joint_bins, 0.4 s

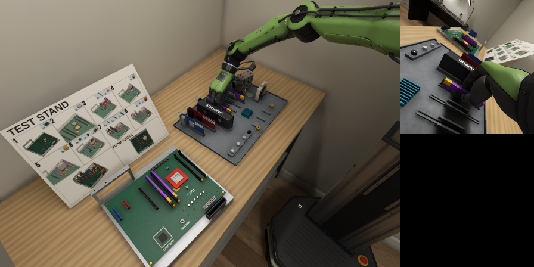R joints -49 68 40 58 60, 158 -663 41, 14 3 -99, 97 18 14, 13, tips 15 33 124, 24 61 125, 6 60 125, -10 40 66. Torso joints 784. Base. Camera 685 -168 730, -41 -48 -78, -76 65 0

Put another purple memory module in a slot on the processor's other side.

128 127 129 125 127 30 128 129 128 128 127 128 128 126 128 128 128 128 128 128 128 128
